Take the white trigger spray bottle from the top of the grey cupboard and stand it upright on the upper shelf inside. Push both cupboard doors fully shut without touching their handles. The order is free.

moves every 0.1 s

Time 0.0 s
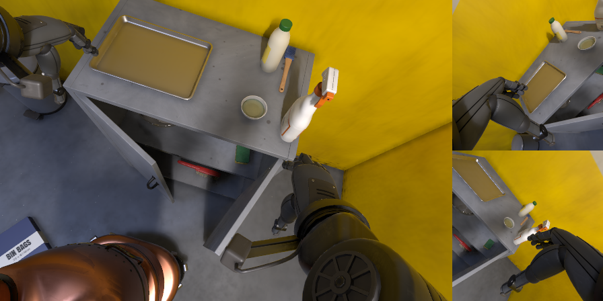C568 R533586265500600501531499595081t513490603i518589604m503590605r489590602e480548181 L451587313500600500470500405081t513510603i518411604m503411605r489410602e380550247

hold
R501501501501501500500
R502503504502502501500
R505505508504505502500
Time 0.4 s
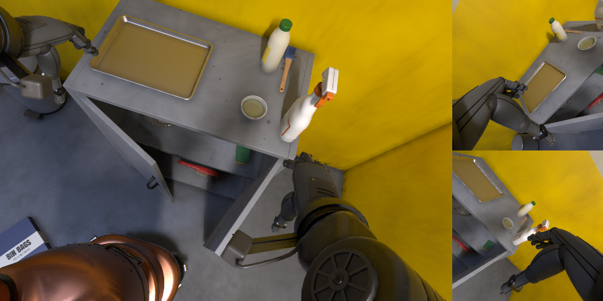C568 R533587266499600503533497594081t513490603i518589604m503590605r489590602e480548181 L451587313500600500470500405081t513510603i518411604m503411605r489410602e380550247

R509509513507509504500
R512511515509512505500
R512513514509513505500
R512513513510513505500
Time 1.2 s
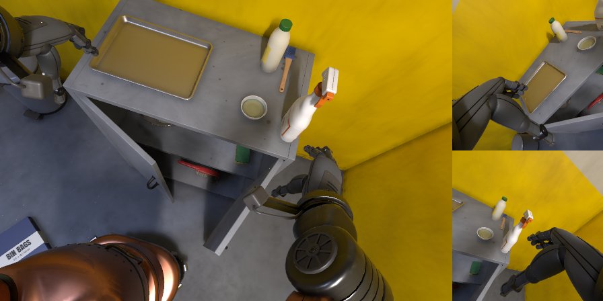C568 R544598278491594533567481572081t513490603i518588604m503589605r489589602e484549185 L451587313500600500470500405081t513510603i518411604m503411605r489410602e380550247

R511513508511514505500t500501500m500499500
R510513507511514505500m500499500
R510513507511513505500t500502501i500499501m500498500r500499500
R510514508511512505500
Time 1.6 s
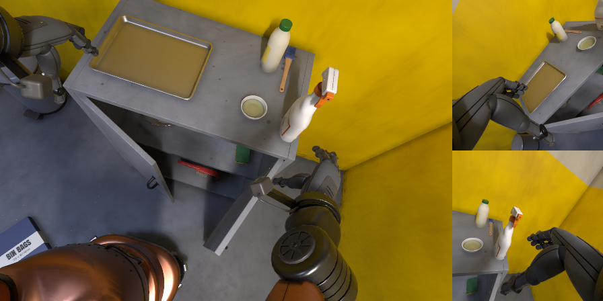C568 R548603282492586550582477553081t513491604i518588605m503588605r490588602e487550186 L451587313500600500470500405081t513510603i518411604m503411605r489410602e380550247

R510514509511512506500r500498500
R510514509511513506500m500499500
R510514509511513505500t500501500i500499500m500499500
R510514510512512505500m500499500r500499500
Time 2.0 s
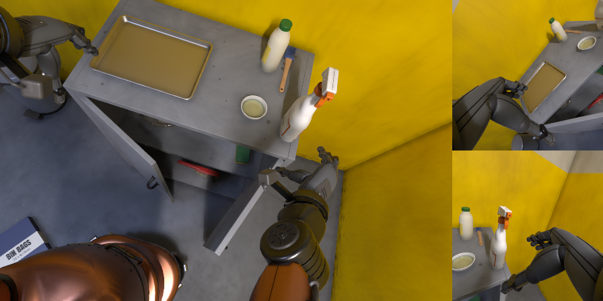C568 R553610286496575566592477532081t513493604i518586605m503586605r490587602e491551190 L451587313500600500470500405081t513510603i518411604m503411605r489410602e380550247

R510514511512512505500t500501500i500499500m500499500
R510515512512512505500i500499500m500499500r500499500
R510516513512512505500t500501500m500498500r500499500
R510515515513511505500i500499500r500499500
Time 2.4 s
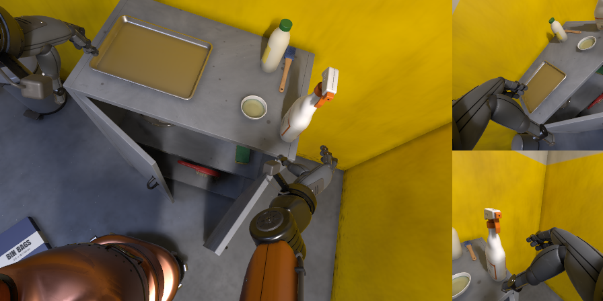C568 R558616292504562579598481511079t513494604i518585605m503585605r490585602e499554195 L451587313500600500470500405081t513510603i518411604m503411605r489410602e380550247

R510515516513511505500t500502500i500499500
R510516517513511505500m500499500r500499500
R510516519513511505500i500499500m500499500r500498500
R510517520513511505500m500499500
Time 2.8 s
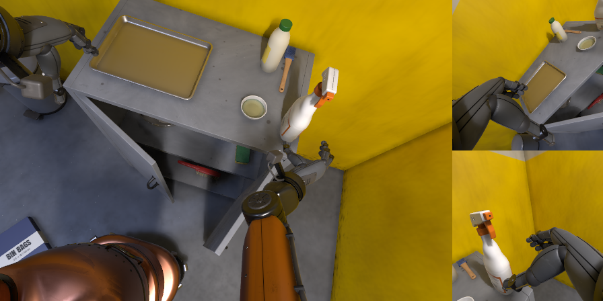C568 R563623301513546588599488491076t513495604i518583605m503584605r490584602e509561203 L451587313500600500470500405081t513510603i518411604m503411605r489410602e380550247

R510517521513511505500r500499500
R510516521513510504500
R509514521512509503500
R507512517510507503500
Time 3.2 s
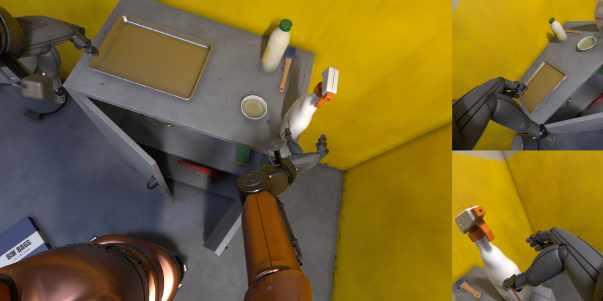C568 R568629310524530592597497475075t513496604i518583605m503583605r490583602e518571214 L452587313500600500470500405081t513510603i518411604m503411605r489410602e380550247

R504508511507505502500
R502503505
R500501502
hold
hold
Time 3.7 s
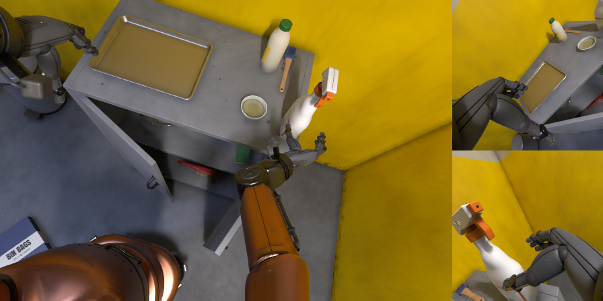C568 R569631312527526593596500472075t513495604i518583605m503583605r490583602e520575218 L451587313500600500470500405081t513510603i518411604m503411605r489410602e380550247

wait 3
R500498499
hold
hold
R500500501t500501500i500499500m500499500r500499500
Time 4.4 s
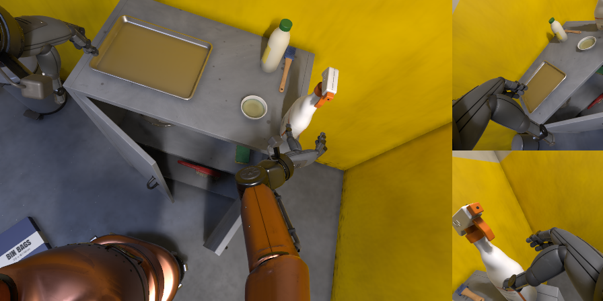C568 R569630312527526593596500472075t513495604i518583605m503583605r490583602e520574218 L451587313500600500470500405081t513510603i518411604m503411605r489410602e380550247

R502499505
R503499511t500502500i500499500r500497500
R505499520t500507501i500497501m500498500
R507498527t500504500i500496500m500496500r500497500
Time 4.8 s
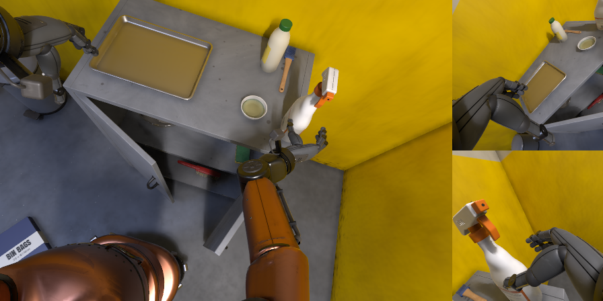C568 R570630317527526593596500472071t513498604i518581605m503582605r490581602e520577221 L451587313500600500470500405081t513510603i518411604m503411605r489410602e380550247

R508498527t500510501i500495501m500497500
R507499524t500501500i500498500m500496500r500497500
R506499520t500506500i500498500m500498500
R505499518t500511500i500495500m500496500r500497500
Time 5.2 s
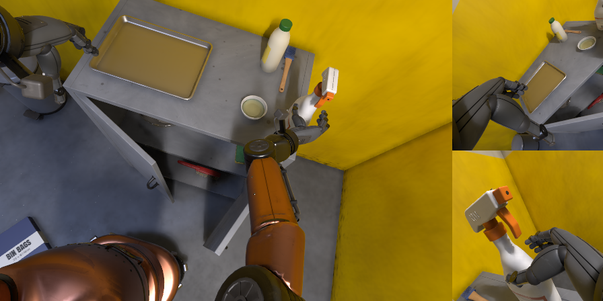C568 R574629328527526593596500473060t513504605i517577606m503578605r490578602e521582228 L452587313500600500470500405081t513510603i518411604m503411605r489410602e380550247

R504499514t500501500i500501500m500499500
R502499511t500495499i500501499m500499500r500499500
R501499506
Rt500495500
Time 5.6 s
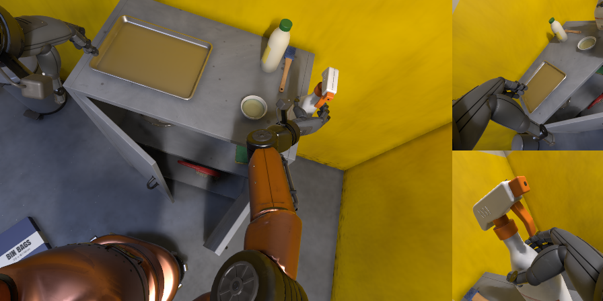C568 R575629333527526593596500472059t513505604i517576605m503576605r490576602e521585232 L451587313500600500470500405081t513510603i518411604m503411605r489410602e380550247

hold
R500500499t500506500i500494500m500495500r500495500
Rt500505500
Ri500494500m500495500r500495500
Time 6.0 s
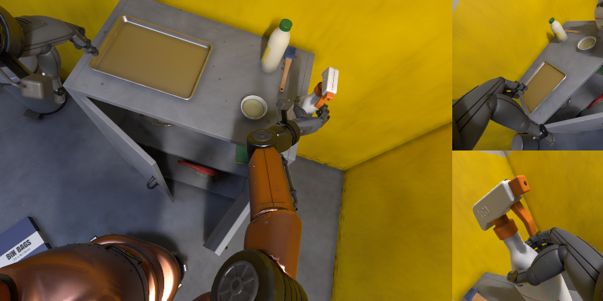C568 R575629333527526593596500472052t513507605i517571605m504572605r490572602e521585232 L451587313500600500470500405081t513510603i518411604m503411605r489410602e380550247

Rt500504500i500494500m500495500r500495500
Rt500504500i500494500m500495500r500495500
Rt500504500i500495500m500495500r500495500
Rt500504500i500495500m500495500r500495500
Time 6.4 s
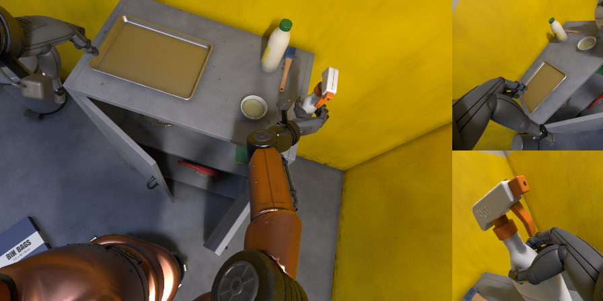C568 R575629333527526593596500472042t513511605i517565605m504566605r490567602e521585232 L452587313500600500470500405081t513510603i518411604m503411605r489410602e380550247

Rt500504500i500495500m500495500r500501500
Rt500504500m500495500
Rt500504500i500496500m499500500
Rt500505500i500498500m500498500r500499500
Rt501519496i500491498m500494498r500497500
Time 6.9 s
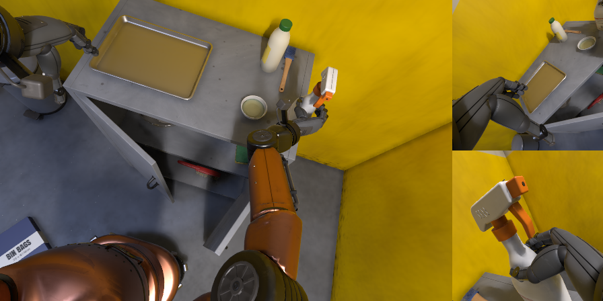C568 R575629333527526593596500472036t513514605i517561605m503564606r490568602e521585232 L452587313500600500470500405081t513510603i518411604m503411605r489410602e380550247

Rt502530490i500483495m501489497r500496499
Rt503533488i499481494m500488496r500495499
R500499500t503533488i499479494m500486496r500495499
R500495500
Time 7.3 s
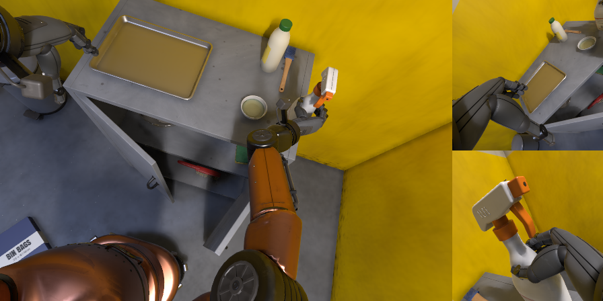C568 R575629333527526593596500472032t513517604i517560605m503563605r490566602e521585232 L451587313500600500470500405081t513510603i518411604m503411605r489410602e380550247

R500489500
R500481500t503533487
R499473499
R499474498
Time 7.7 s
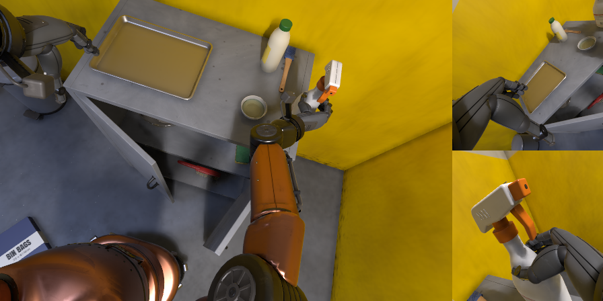C568 R575622333526526593596500473032t511517604i517559605m503563605r490565602e519582231 L452587313500600500470500405081t513510603i518411604m503411605r489410602e380550247

R499481499
R500489499
hold
Rt506534487r500496500 L499499499
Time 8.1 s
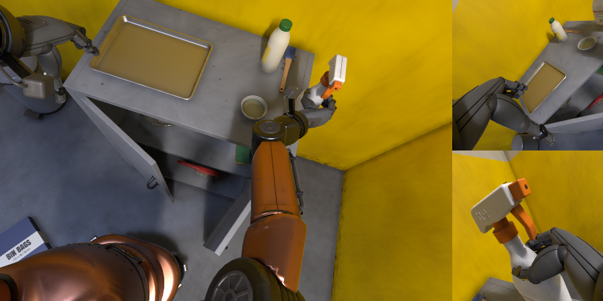C568 R575619333527526593596500472032t511517604i517559605m503563605r490565602e518580230 L452587313500600500470500405081t513510603i518411604m503411605r489410602e380550247

hold
hold
hold
hold
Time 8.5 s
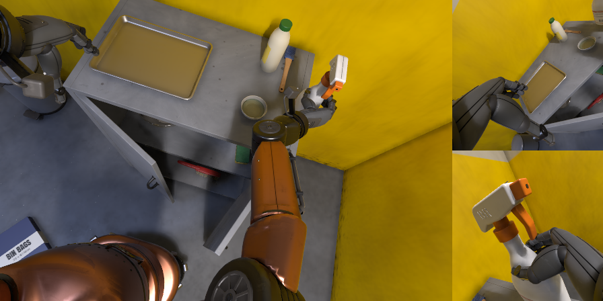C568 R575619333527526593596500472032t512517604i517560605m503563605r489565602e518580230 L452587313500600500470500405081t513510603i518411604m503411605r489410602e380550247

hold
hold
R494497493
R489496487
